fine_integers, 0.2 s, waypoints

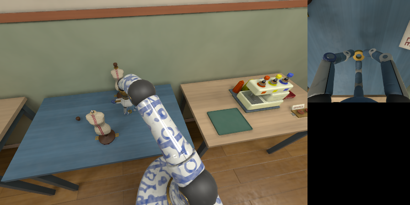R 600 222 63, 0 0 -100, 87 -49 0, 24, tips 0 -21 146, 17 10 146, -17 10 145. Base. Camera 17 139 803, 65 -10 -76, -15 -99 0
60013,22218,6331,-27117,-15825,-54,2423,0,-2056,14558,1731,989,14555,-1732,969,14520,0,0,0

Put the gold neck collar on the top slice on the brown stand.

59990,22229,6330,-27118,-15825,-50,927,0,-1563,14377,1027,609,14265,-1062,633,14249,0,972,-1
